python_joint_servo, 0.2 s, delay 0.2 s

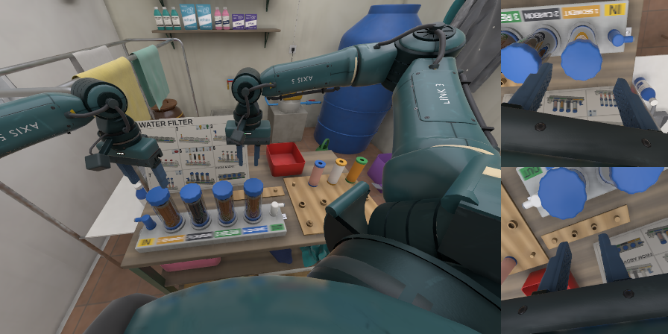R joints 126 55 -125 113 -73 79 -95, 415 -258 242, 0 0 -100, 57 82 0, 34. L joints 98 11 -91 77 -83 92 -158, 494 0 244, 0 0 -100, 70 71 0, 74. Torso joints 466. Base. Head -35 42. Camera 98 -48 560, 61 -42 -67, -57 -82 0
right.servo_j([2.193, 0.959, -2.177, 1.972, -1.277, 1.376, -1.654])
right.gripper.move(0.034)
left.servo_j([1.703, 0.187, -1.596, 1.344, -1.441, 1.602, -2.759])
left.gripper.move(0.074)
torso.move(0.466)
base.move(0.000, 0.000, 0.000)
head.move(-0.603, 0.733)

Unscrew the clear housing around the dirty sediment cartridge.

right.servo_j([2.193, 0.959, -2.177, 1.972, -1.277, 1.376, -1.655])
left.servo_j([1.696, 0.194, -1.599, 1.359, -1.449, 1.590, -2.754])
